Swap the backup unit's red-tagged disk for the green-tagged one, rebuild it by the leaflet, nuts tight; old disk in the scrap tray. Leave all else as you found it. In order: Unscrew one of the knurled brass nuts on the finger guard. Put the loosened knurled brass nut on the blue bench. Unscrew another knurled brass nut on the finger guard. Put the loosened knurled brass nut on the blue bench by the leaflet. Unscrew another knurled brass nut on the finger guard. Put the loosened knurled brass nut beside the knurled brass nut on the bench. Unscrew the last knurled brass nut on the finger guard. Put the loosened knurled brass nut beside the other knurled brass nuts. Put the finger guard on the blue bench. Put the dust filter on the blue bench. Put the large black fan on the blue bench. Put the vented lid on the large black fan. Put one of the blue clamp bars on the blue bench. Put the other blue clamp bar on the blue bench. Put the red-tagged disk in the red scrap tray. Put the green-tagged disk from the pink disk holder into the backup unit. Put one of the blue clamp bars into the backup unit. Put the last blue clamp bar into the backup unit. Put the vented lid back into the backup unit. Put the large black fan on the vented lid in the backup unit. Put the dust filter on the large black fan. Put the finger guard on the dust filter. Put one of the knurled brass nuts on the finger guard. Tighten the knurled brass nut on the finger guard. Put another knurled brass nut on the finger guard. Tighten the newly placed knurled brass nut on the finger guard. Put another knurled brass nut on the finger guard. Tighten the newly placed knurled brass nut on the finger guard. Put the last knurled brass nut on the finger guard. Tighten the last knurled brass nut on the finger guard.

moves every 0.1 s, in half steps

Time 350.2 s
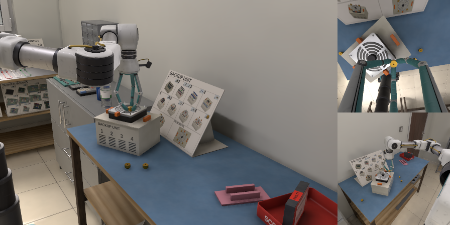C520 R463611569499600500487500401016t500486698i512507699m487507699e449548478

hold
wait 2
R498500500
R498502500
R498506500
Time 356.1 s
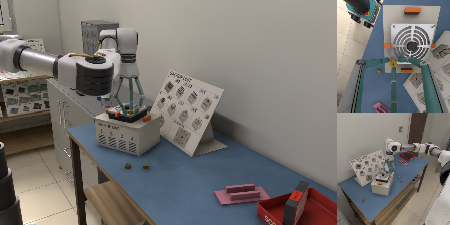C520 R462615569500600500579500561028t500479700i517510699m482510700e448555479

R496498501500340500500e500488494
R496496501500340500500
R496498499500340500500
R498496499500342498500
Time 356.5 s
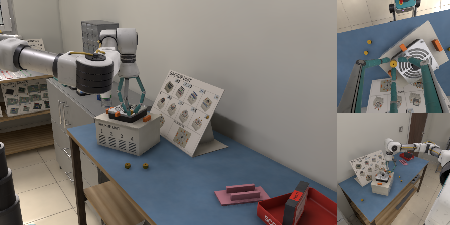C520 R462615569500600500502500600028t500479700i518510699m482510700e448554479

R498496499500342498500
R498496500500340498500e500488492
R496498501500340500500
R496498501500340500500
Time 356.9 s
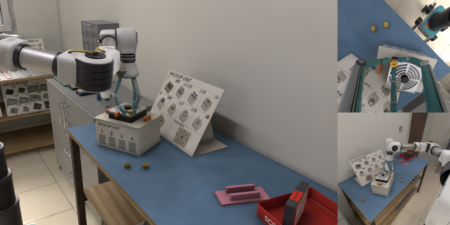C520 R462615568500600500423500564028t500479700i518510699m482510700e448552478

R496498501500340500500
R498498500500340500500
R498498500500340498500
R498498500500340498500e499494496
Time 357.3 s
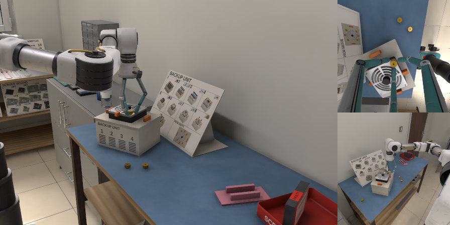C520 R462615568500600500402500480028t500479700i518510699m482510700e448552478

R496496501500340498500
R496496501500342500500
R496498501500342500500
R496498501500350500500e500490494
